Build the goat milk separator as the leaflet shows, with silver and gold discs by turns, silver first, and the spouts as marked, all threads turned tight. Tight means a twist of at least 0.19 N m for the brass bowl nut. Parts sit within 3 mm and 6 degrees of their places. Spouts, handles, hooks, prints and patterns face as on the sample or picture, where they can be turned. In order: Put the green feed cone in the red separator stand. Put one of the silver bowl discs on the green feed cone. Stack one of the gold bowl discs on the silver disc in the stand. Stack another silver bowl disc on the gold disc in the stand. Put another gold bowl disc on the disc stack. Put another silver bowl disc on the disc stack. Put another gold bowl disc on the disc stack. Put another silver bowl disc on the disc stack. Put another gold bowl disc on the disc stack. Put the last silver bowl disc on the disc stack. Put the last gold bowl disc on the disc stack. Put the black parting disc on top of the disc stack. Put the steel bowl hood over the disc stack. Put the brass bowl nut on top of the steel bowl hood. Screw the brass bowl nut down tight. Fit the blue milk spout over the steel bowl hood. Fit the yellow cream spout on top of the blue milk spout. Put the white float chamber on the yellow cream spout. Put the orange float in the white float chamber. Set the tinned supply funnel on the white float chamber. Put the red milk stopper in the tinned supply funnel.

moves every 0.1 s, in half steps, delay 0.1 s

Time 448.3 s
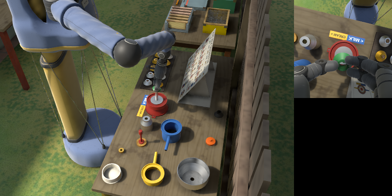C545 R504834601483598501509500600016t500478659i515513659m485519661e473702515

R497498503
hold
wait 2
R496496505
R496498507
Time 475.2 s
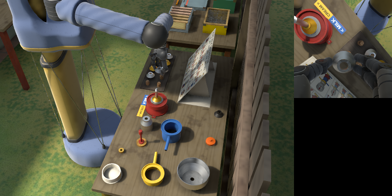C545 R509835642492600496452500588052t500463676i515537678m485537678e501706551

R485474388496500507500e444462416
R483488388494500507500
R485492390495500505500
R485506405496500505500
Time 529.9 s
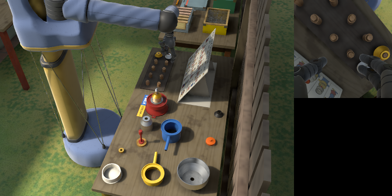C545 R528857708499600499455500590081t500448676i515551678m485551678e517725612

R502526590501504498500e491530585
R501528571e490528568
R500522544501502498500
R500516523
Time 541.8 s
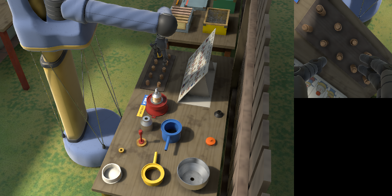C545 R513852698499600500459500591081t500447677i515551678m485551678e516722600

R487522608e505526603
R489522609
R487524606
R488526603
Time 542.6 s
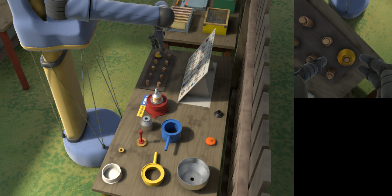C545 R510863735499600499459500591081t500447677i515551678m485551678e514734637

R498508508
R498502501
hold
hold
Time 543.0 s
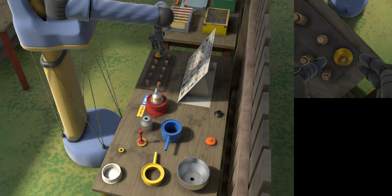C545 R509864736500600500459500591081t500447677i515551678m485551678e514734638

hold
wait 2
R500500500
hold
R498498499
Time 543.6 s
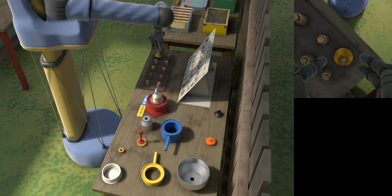C545 R510865735500600500459500591081t500447677i515551678m485551678e514734637

hold
hold
R498510501t500505500i500495500m500495500
R498524501
R498532499t500505500i500495500m500495500
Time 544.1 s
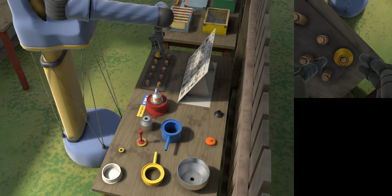C545 R509867735500600500459500591075t500450677i515548678m485548678e514736638

R498530499t500505500i500495500m500495500
R498524501t500505500i500495500m500495500
R498518501t500505500i500495500m500495500
Rt500505500i500495500m500495500
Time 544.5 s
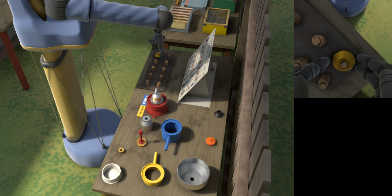C545 R509872735500600500459500591066t500455677i515544678m485543678e513739638

Rt500505500i500495500m500495500
Rt500505500i500495500m500495500
Rt500505500i500495500m500495500
Rt500505500i500495500m500495500
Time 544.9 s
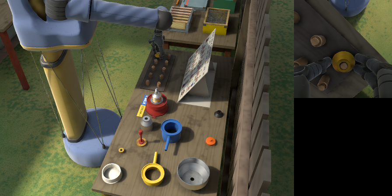C545 R509873735500600500459500591053t500461677i515537678m485537678e513740638

Rt500501500i500499500m500499500
R499496502t500506499i500496499m500496499
R499486502t500512497i500491498m500492498
R498472499t500516495i500488497m500488497
R497452487t500515496
R497436472499500502500t500515496i500488497m500488497e515456467
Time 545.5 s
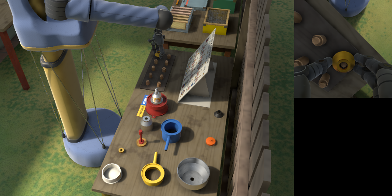C545 R509869735500600500459500591051t500463676i515536678m485537678e514737636

R497426449m500488498
R496428431497500503500
R497436414496500505500
R495444405
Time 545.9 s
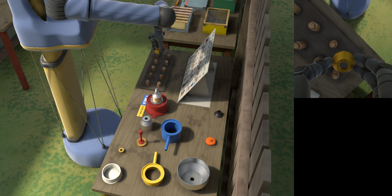C545 R509855724499600499459500591051t500463676i515536678m485536678e517727623

R495452399499500504500e505460400
R496458395496500505500e500462401
R496462395496500505500e495466403
R494466395496500505500e490472400
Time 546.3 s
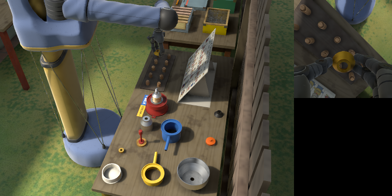C545 R508846702496600498458500591051t500463676i515536678m485536678e517719602

R496468395496500505500e490448408
R496470393496500505500e489426418
R496470393e483438412
R494472393496500505500e474460399
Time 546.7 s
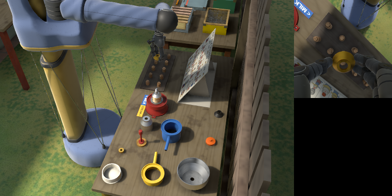C545 R507839680494600497458500591051t500463676i515536678m485536678e514706583

R494476393e469474400
R496476393496500505500e466472404
R492480392496500505500e461478400
R496474395e456470403
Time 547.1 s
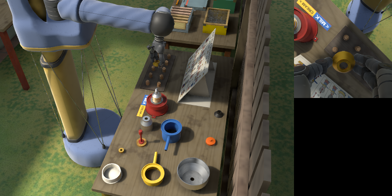C545 R506835657491599496458500591051t500463676i515536678m485536678e507701562

R494478393497500503500
R495480391496500505500
R494484393496500505500
R494486393497500503500e442480416
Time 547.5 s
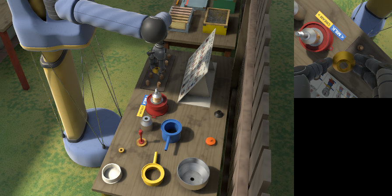C545 R505831634488599495458499591051t500463676i515536678m485536678e496696542

R496492393497500503500e441480420
R496500395497500503500e442488426
R494514409497500503500
R495528426497500503500
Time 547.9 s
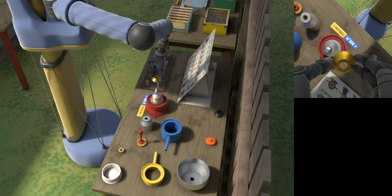C545 R504830611486599494458499591051t500463676i515536678m485536678e483693526

R498540454e474540468
R499542475498500501500e486544482
R498534491
R498518499
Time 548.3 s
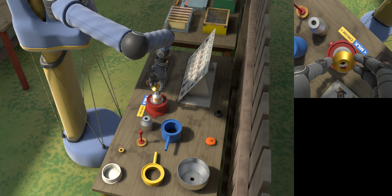C545 R504839602484598493458499591051t500463676i515536678m485536678e480700523

R497508503
hold
hold
hold
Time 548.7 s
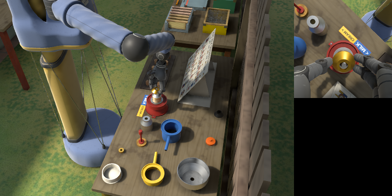C545 R504841601484598493458500591051t500463676i515536678m485536678e480701523

hold
hold
R499496504
hold
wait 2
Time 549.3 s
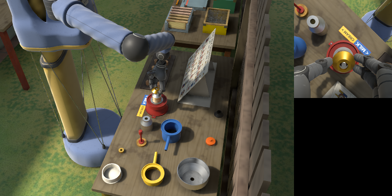C545 R504841602484598493458500591051t500463676i515536678m485536678e481701523

R499506504
R499514504
R497514503
R498508501
R494504500
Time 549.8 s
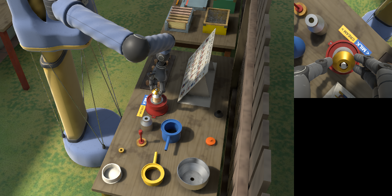C545 R504843602484598493458500591051t500463676i515536678m485536678e481703524

R492500500
R494500500
R496504501501500498500
R497510503502500494500
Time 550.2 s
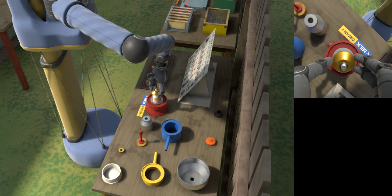C545 R503844602484599493458500591051t500463676i515536678m485536678e481704523

R499514504505500489500
R499516502510500480500
R498514499511500474500
R498508501509500482500
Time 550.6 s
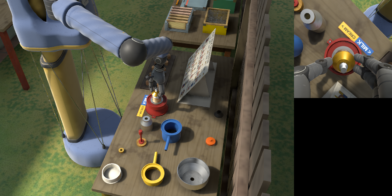C545 R504848602494600497458500591051t500463676i515536678m485536678e474707517

hold
R501498504501500498500
hold
Rt500514497i500489498m500488497
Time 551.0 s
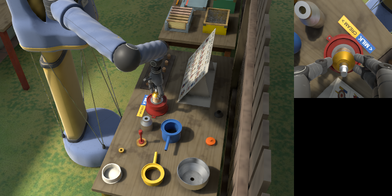C545 R504849602500600500458500591051t500463676i515536678m485536678e472708515

R498496501t500505502i500498502m500497501
Rt500483506i500518505m500515504
Rt500460504i500539504m500536504
Rt500449498i500547499m500544500
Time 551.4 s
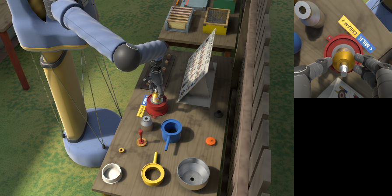C545 R504849602500600500458500591065t500456681i515544682m485543681e472708515

Rt500461495m500541496
Rt500482496i500519496
Rt500493498i500510497
Rt500497499
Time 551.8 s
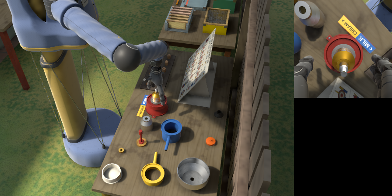C545 R504849602500600500458500591152t500411678i515586680m485589679e472708515

R499494502t500502499i500498499m500497500
R502484501t500511499i500489499m500488499
R509472496500502500500i500489500m500489500e494480492
R527466487500504500500t500510499i500489499m500490499e493474494
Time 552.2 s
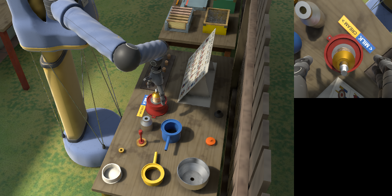C545 R504848602500600500458500591149t500413677i515585679m485585679e472707514

R543468479500504500500t500508500i500489500m500489500
R560476471500506500500t500507500i500489500m500489500
R567488467500506500500t500506500i500488500m500488500
R572496464498506499500t500506500i500488500m500489500
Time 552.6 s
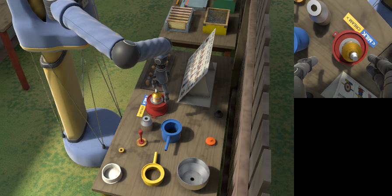C545 R515842596500600501462499593120t500426677i515569678m485569678e470702513

R572500464498506499500t500507500i500488500m500489500e509494507
R574500466498508499500t500508500i500488500m500488500e514496508
R574500466499508498500t500509500i500488500m500488500e514500510
R573502468499506498500t500509500i500488497m500488499e515506514
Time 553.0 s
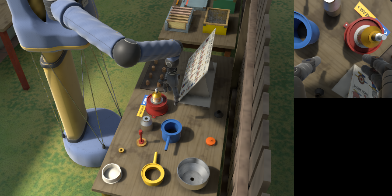C545 R528842589499600500466500594101t500433677i515556678m485558678e472702515

R573504468501506498500t500509500i500488491m500488493e519504515
R574506471500506500500t500509500i500488486m500488488
R576508473498506499500t500509500i500488485m500487484
R577506477499506498500t500509498i500490490m500489488
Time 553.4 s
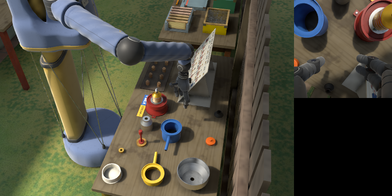C545 R544844582499600501470499595074t500444677i515540670m485541672e476702518

R575508477499508498500t500512490i500497495m500497493
R574508479499508498500t500512486i500498499m500498498
R576508479499506498500t500512484i500498499m500498499e538514542
R578510482499506498500t500510493i500499500m500499500e541518547
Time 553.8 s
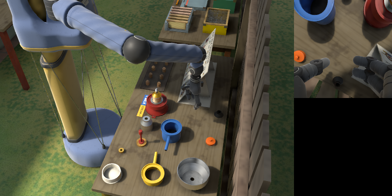C545 R560846577499600500475500597052t500458669i515532660m485533660e482705525

R579512484499506498500t500502503i500496499m500496499e540522550
R578514488501508498500t500497503i500499500m500499500e543526555
R577514492501506498500t500500497
R575516498499506498500t500503494
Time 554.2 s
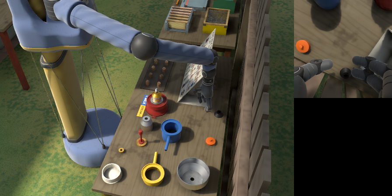C545 R579850573499600501480499598043t500464664i515529660m485530660e492709538

R573522506499506498500
R567526520499508498500t500499499m500499500
R557530534498506499500t500502500m500500501
R544540545496506499500m500501500
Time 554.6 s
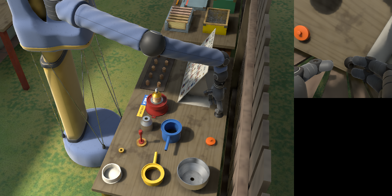C545 R594855574499600501485499599041t500466659i515529660m485530660e502717553

R532546548497506497500m500501500
R520554541499506498500
R511554528501506498500
R504542516
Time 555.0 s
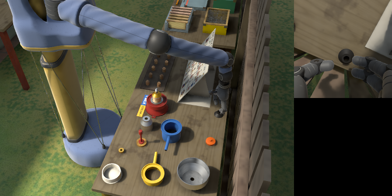C545 R601866583499600500489500599039t500468659i515529660m485531660e506727567

R500526508499502498500
R499508504
hold
R497496503
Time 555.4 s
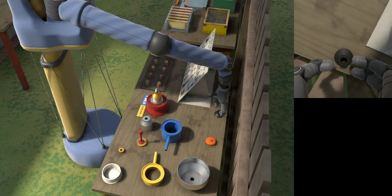C545 R602871584500600500491500600039t500469659i515529660m485531660e506730569

hold
hold
hold
R496496501
R494496500
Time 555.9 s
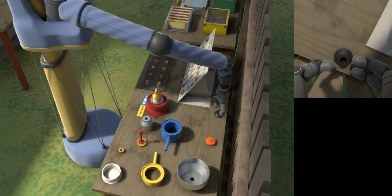C545 R602871584500600500491500600039t500469659i515529660m485531660e506730568

hold
hold
hold
R499506502t500505500i500495500m500495500
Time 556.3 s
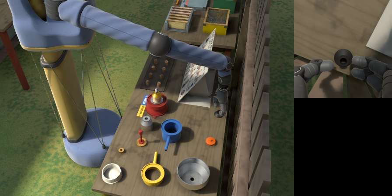C545 R602871584500600500491500600039t500469659i515529660m485531660e506730568

R501516504
R499524504m500495500
R499522504t500503500i500495500m500495500
R498516501i500495500m500495500
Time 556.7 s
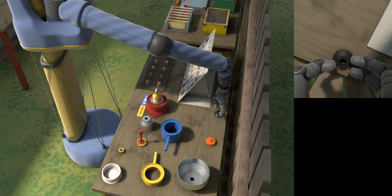C545 R602875584500600500491500600030t500473659i515525660m485526660e507734572

R498510501t500503500m500495500
Rt500503499i500495500m500495500
Rt500504499i500495500m500495500
Rt500500499i500499500m500499500
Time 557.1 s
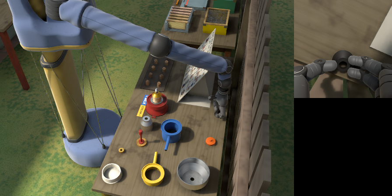C545 R602877584500600500491500600022t500475659i515520660m485521660e507736573

Rt500502498i500499499m500499499
R495498503t500504498i500498499m500498499
Rt500504499
hold
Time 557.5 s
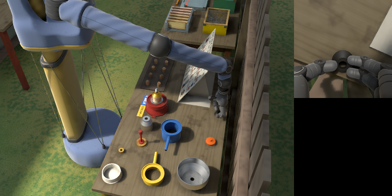C545 R602877584500600500491500600020t500477658i515519659m485519660e506735572

hold
R496486501i500497499m500497499
R494472498t500503499i500496499
R486448490499500502500t500503499m500496499e501466480
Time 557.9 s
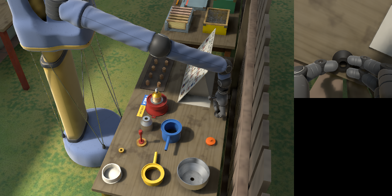C545 R602877585500600500491500600019t500477658i515519660m485519660e506735572

R474432480499500504500t500504498i500496498e497450464
R462418473501500504500t500505498i500495498m500495498
R446416469501500504500t500506498
R431420473500500506500
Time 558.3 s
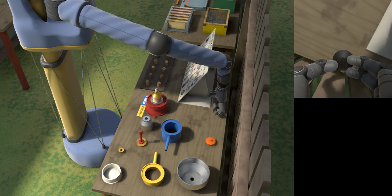C545 R598865581499600500491500600019t500477658i515518660m485519660e504724561

R418428482t500507497i500494497m500494497
R410436494500500506500
R404442501500500508500e459458437
R398450507500500508500t500508496i500492496m500493497e461460444
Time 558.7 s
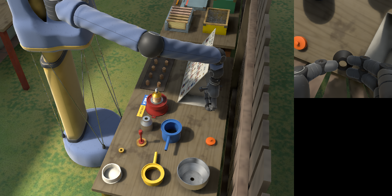C545 R579849577496600499491500600018t500477659i515518660m485518660e493709538

R397454513500500506500
R396456517500500506500
R395460521500500508500
R398464526500500508500
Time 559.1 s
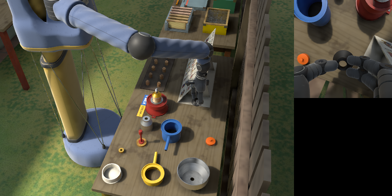C545 R558840579493600499491500600018t500477659i515518660m485518660e483703526

R396468532500500508500
R397470536
R398474540500500506500e476488475
R399478545500500508500e486488484
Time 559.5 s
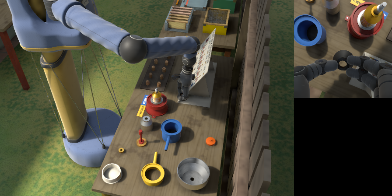C545 R537834585490599499490500600018t500477659i515518660m485518660e476700518

R399480549500500508500e489496489
R401486552500500508500e492502490
R401494552
R415506547500500506500
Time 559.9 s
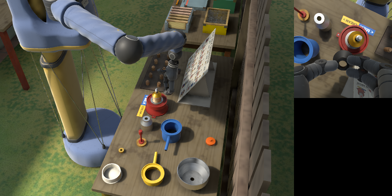C545 R517831595486599498490500600018t500477659i515518660m485518660e474699516

R430522537
R456534525501500504500e507526506
R473538515e508524508
R490530508
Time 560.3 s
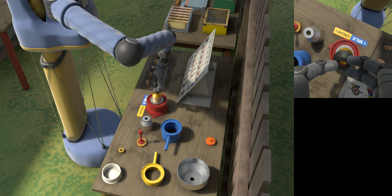C545 R504836601483599498490500600018t500477659i515518660m485518660e475704518

R495518503
hold
R497500503
hold
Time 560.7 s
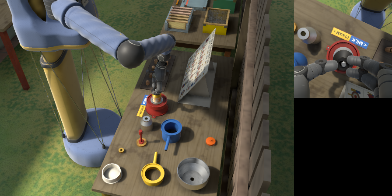C545 R504840602483599499490500600018t500477659i515518660m485518660e475706518

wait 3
R499496502
hold
hold
R499498504
hold
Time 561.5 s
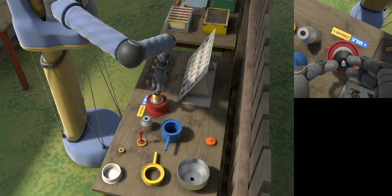C545 R504840602483599499490500600018t500477659i515518660m485518660e475706518

hold
R499500502
R501502502
R501506502
R499506504
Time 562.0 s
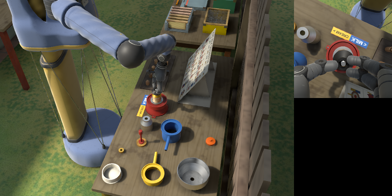C545 R504841602483599499490500600018t500477659i515518660m485518660e476707518

R493504502
R491502502
R491504502500500494500
R496504501501500490500
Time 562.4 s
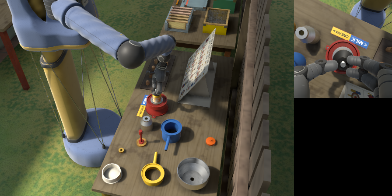C545 R504842602483599499490500600018t500477659i515518660m485518660e475708518

R496502501500500492500
hold
hold
R497504503501502490500
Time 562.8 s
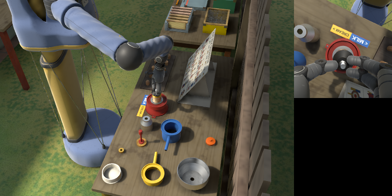C545 R504843602488599499490500600018t500477659i515518660m485518660e474708517

R499510502503502482500
R498510501503500482500
R498506501502500486500
R499504502t500509496i500491495
